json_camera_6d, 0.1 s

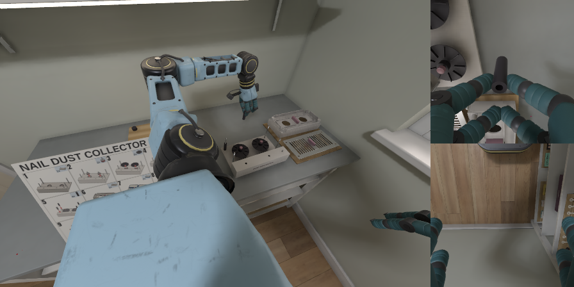R 349 193 233, 0 66 75, -30 -72 63, 112, tips 19 -66 131, 19 66 131, -19 66 131, -19 -66 131. L 160 -158 690, 22 60 77, -27 -72 64, 7, tips 18 10 131, 19 -14 132, -19 -7 130, -19 4 130. Base. Head 72 49. Camera 578, 0 -66 -75
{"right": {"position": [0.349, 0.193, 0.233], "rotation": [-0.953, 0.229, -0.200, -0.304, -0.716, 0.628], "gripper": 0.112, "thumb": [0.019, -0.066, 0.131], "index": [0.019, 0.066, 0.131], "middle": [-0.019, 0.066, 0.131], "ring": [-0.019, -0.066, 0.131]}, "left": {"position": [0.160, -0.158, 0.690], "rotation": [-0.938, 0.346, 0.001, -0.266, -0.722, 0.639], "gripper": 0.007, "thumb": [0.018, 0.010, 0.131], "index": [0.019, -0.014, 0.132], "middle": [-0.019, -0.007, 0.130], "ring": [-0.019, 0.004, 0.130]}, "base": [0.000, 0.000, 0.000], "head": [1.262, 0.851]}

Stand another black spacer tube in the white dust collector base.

{"right": {"position": [0.349, 0.193, 0.233], "rotation": [-0.953, 0.228, -0.201, -0.304, -0.716, 0.628], "gripper": 0.112, "thumb": [0.019, -0.066, 0.131], "index": [0.019, 0.066, 0.131], "middle": [-0.019, 0.066, 0.131], "ring": [-0.019, -0.066, 0.131]}, "left": {"position": [0.218, -0.162, 0.662], "rotation": [-0.949, 0.315, 0.024, -0.223, -0.724, 0.653], "gripper": 0.000, "thumb": [0.018, 0.000, 0.127], "index": [0.019, 0.002, 0.125], "middle": [-0.019, 0.005, 0.125], "ring": [-0.019, -0.008, 0.123]}, "base": [0.000, 0.000, 0.000], "head": [1.261, 0.851]}
